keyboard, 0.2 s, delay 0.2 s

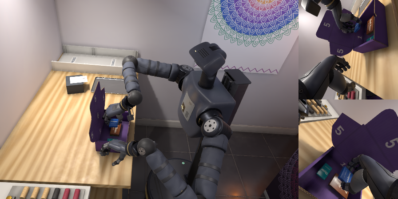R -116 866 859, -2 98 18, -100 -1 -6, 41, tips 15 17 124, 21 73 126, 5 72 125, -12 67 121, -27 68 109. L -99 858 625, -48 85 -19, 63 19 -75, 45, tips 15 -17 124, 22 -77 125, 4 -77 126, -12 -78 122, -27 -80 109. Base. Camera 1834, 6 62 78, 100 -9 0

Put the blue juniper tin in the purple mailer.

R> f1 s5 x15 thumb 0 1 -1
